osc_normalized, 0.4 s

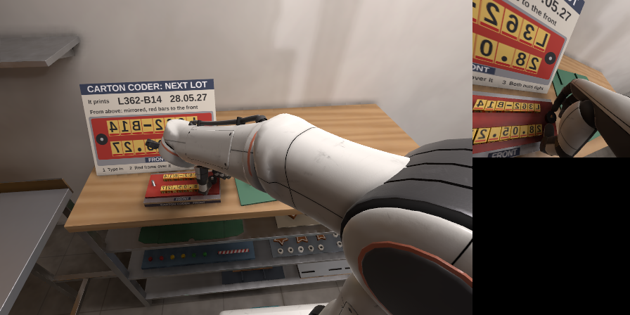R 508 191 33, -3 2 -100, 86 -50 -4, 19, tips 23 38 154, 24 95 156, 9 62 105, -14 58 93, -30 54 83. Base. Camera 23 152 593, 73 -5 -68, -7 -100 0

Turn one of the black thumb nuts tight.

[0.004, -0.001, 0.017, -0.004, 0.003, 0.264, 0.72, 0.002, 0.001, 0.006, 0.000, 0.000, 0.000, 0.000, 0.000, 0.000, 0.000, 0.000, 0.000, 0.000, 0.000, 0.000, 0.000, 0.000, 0.000]
